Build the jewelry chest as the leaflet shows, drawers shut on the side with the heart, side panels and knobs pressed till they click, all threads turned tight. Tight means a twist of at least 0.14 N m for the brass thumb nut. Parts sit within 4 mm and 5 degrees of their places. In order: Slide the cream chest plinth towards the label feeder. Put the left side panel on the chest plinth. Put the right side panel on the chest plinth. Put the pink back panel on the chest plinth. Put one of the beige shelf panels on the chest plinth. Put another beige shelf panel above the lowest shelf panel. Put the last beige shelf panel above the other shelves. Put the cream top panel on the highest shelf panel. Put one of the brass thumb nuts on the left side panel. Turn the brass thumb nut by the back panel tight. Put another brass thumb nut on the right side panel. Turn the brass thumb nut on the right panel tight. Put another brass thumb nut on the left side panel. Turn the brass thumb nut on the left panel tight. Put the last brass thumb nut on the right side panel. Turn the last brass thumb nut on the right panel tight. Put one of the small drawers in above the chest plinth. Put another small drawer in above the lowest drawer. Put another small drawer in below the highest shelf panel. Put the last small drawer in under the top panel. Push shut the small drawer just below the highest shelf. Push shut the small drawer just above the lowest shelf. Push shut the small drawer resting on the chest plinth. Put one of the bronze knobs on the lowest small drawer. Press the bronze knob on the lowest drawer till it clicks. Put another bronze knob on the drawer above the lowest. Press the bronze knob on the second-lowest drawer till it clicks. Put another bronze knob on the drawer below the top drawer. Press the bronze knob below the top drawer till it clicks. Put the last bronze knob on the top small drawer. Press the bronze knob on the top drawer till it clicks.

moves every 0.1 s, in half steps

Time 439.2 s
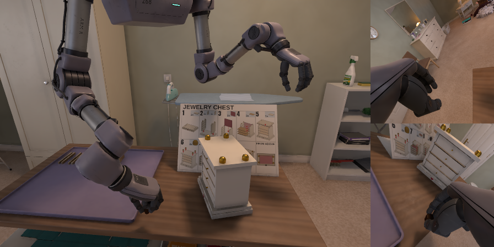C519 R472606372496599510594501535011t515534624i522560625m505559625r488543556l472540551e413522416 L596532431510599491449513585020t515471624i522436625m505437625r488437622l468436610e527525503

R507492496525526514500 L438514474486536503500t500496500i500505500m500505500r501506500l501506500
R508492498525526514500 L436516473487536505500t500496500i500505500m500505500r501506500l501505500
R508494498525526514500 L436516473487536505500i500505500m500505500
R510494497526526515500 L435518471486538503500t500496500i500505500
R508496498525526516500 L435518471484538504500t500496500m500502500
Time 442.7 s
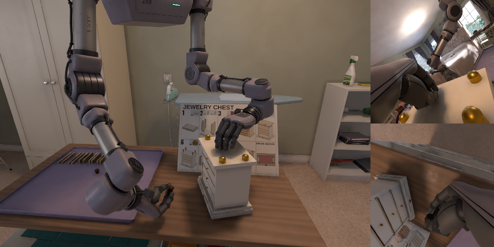C519 R488601384553504585507599491011t515534625i522560625m505559625r488543556l472540551e429524403 L531572402456582463563558552000t516455622i521443625m505444625r488444622l470442610e516525484

R506504515522526520500 Lt496519505
R506504515522524520500 Lt496520504
R508504514522524520500 Lt496522504
R509504513522526520500 Lt496523504
R509506516522526520500 Lt495524504
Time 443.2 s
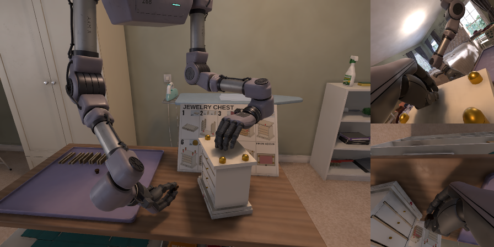C519 R491602387569500572491599509011t515534625i522560625m505559625r488543556l472540551e428524407 L531572402455582463563558552000t516456623i521443625m505444625r488444622l470442610e516525484

R509506516524524519500 Lt495525504
R509506518523524517500 Lt495526504
R511508517523526517500 Lt495527504
R512510518523526517500 Lt495528504
R515510519525526516500 Lt495529504
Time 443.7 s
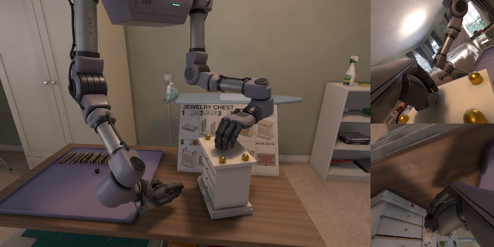C519 R495605391586499552479591536011t515534625i522560625m505559625r488543556l472540551e428525411 L530572402455581463563558552000t516458622i521444625m505444625r488444622l470442610e515525484

R513512520525524516500 Lt494529504
R513514520526524515500 Lt494530504
R516516521525526514500 Lt494530504
R520516521526526511500 Lt494531504
R522520520528526510500
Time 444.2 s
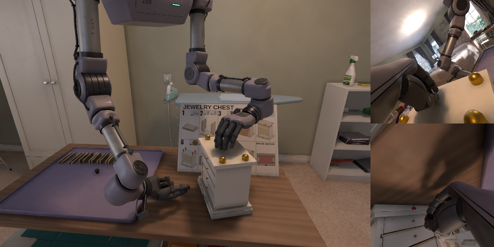C519 R500608396595500532480578559011t515534625i522560625m505559625r488543556l472540551e430525413 L530571401455581463563558552000t516459622i521444625m505444625r488444622l470442610e515525484

R526520518527524508500 Lt494532504
R534516516523520506500
R535512515518514504500 Lt493532504
R524506507511508503500
R508502502
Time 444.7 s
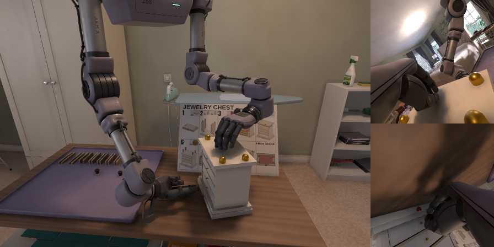C519 R507612398599500517487564576011t515534625i522560625m505559625r488543556l472540551e438525411 L530571401455581463563558552000t516459623i521444625m505444625r488444622l470442610e515525484

hold
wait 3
R499500503
hold
hold
R498500501
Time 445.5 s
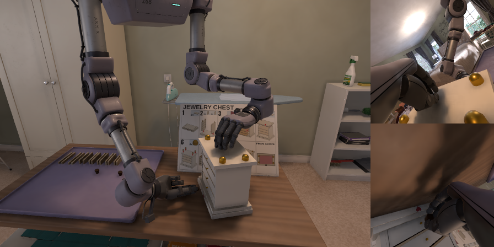C519 R507612399599500517487564575011t515534625i522560625m505559625r488543556l472540551e438525411 L530571401455581463563558552000t516459623i521444625m505444625r488444622l470442610e515525484

hold
hold
R517500502
R530500505 Lt493531504
R530500505
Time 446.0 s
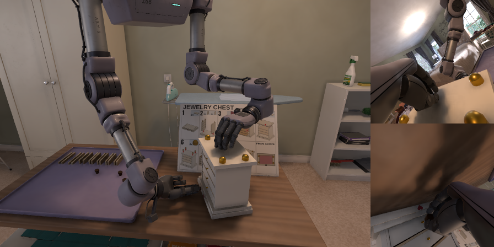C519 R509612399599500517487564575011t515534625i522560625m505559625r488543556l472540551e440525411 L530571401455581463563558552000t516459623i521444625m505444625r488444622l470442610e515525484

R516500505
R510500502500502500500 Lt492532503
R510500502 Lt492533503
R510500502
R507500501
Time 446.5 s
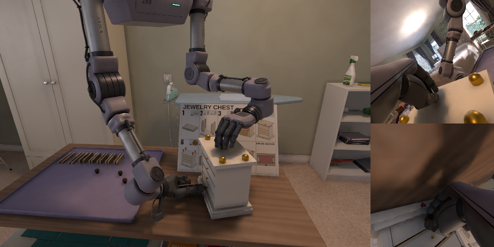C519 R514612400599500516488564576011t515534625i522560625m505559625r488543556l472540551e442525411 L530571402455581463563558552000t516458624i521444625m505444625r488444622l470442610e515525484

R503500501 Lt492534502
hold
hold
Lt493533503
R501500502t503514496i499489497m500496499
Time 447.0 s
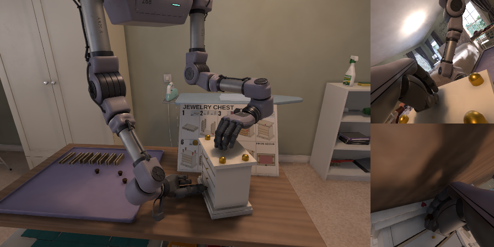C519 R514612400599500516488564576011t515534625i522560625m505559625r488543556l472540551e443525411 L530571401455581463563558552000t515459622i521444625m505444625r488444622l470442610e515525484

R505500502t504521493i499486495m500492497r500500501l500500501
R508500502t504522491i499485494
R507500501t504523491i499484494m500491496
hold
hold
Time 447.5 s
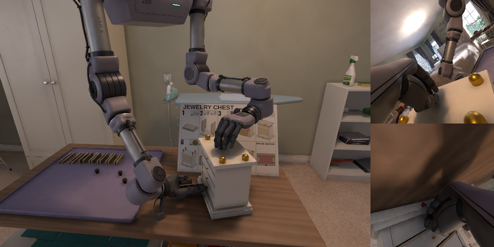C519 R514612400599500516487564576009t515534625i522559625m505558625r488543556l472540551e443525411 L530571401455581463563558552001t515460622i521444625m505444625r488444622l470442610e515525484

Rt501512497i499492498m500496499
Rt499500500i500500499m500501500 Lt494532504
Rt500499500i500501500
Rm500501500 Lt494531504
Rt501501499i500502500m500501500
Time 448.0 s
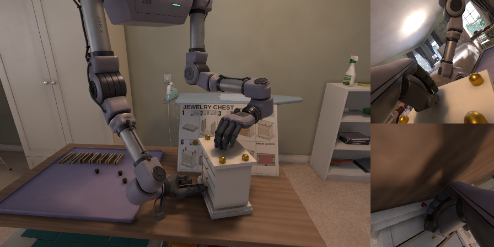C519 R514612400599501516487564576013t515531625i522560625m505559625r488543556l472540551e443525411 L530571401455581463563558552001t516460623i521444625m505444625r488444622l470442610e515525484

Rt501500499m500502500
Rt500496499i501507500m500506500 Lt494530504
Rt500493500i501510501m500508500r500498504l500498504
Rt500495500i501511501m500506500r500497506l501498505 Lt494530504
Rt500498500i501511501r500498507l501498506
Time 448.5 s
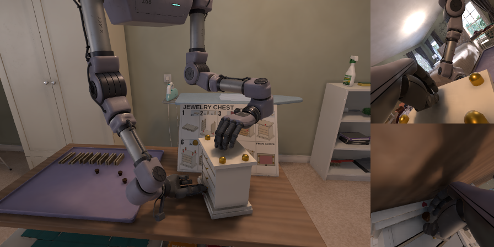C519 R515612399599500516487564576025t515526624i522565624m505567625r488541560l473538555e443525411 L530571401455581463563558552000t516459623i521444625m505444625r488444622l470442610e515525484

Rr500499505 Lt494529504
Ri501507501r500500503l500500503
Rr500500502
R499500503i500505502
R491500500t500501500i500504502
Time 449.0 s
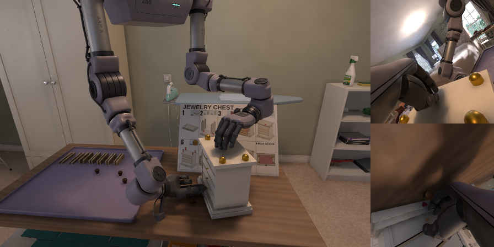C519 R515612399599500516487564575028t515526624i523570625m505567625r489540566l473538559e443525411 L530571401455581463563558552000t516459623i521444625m505444625r488444622l470442610e515525484

R479500500
R477500499i500501500
R486500499i500496499 Lt493530504
Ri500495499
Ri500496499
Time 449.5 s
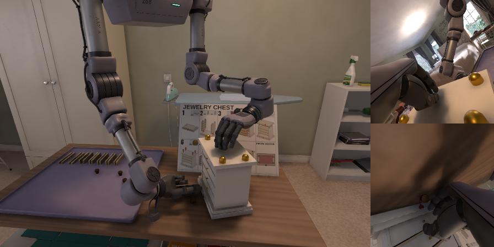C519 R511612399599500516488564576027t515526624i522569625m505567625r489540566l473538559e440525411 L530571402455581463563558552000t516459623i521444625m505444625r488444622l470442610e515525484

Ri500498500 Lt493531504
Rt500503500i500497500m500497500
Rt500504500i500496500m500495500
Rt500504500i500495500 Lt493532503
Rt500504500i500495500m500495500
Rt500504500i500495500m500495500
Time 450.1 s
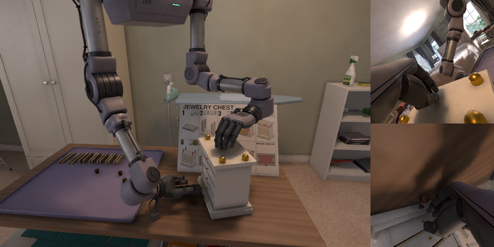C519 R511612399599500516488564576015t515532624i522562625m505561625r489540566l473538559e440525411 L530571402455581463563558552000t516459623i521444625m505444625r488444622l470442610e515525484

Rt500504500i500495500m500495500 Lt493533503
Rt500504500i500495500m500496500
Rt500504500
Rt500506498i500496499m500497499 Lt493534503
Rt499500500i500499500m500499500
